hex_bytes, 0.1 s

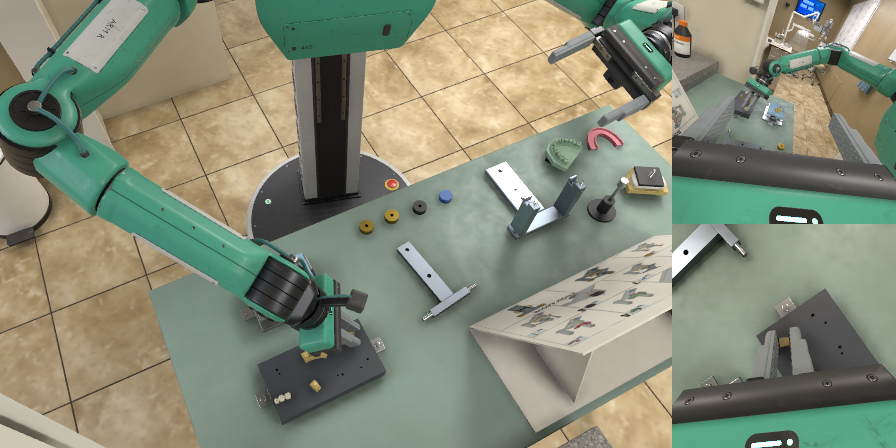R 27 857 324, 51 86 1, 1 0 -100, 15. L 360 568 593, -87 7 -48, -48 -20 85, 110. Base. Camera 899, 0 85 53, 100 0 0

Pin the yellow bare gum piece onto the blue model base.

8318007AE7FD7FD80FFFF800800800800800800000800800800
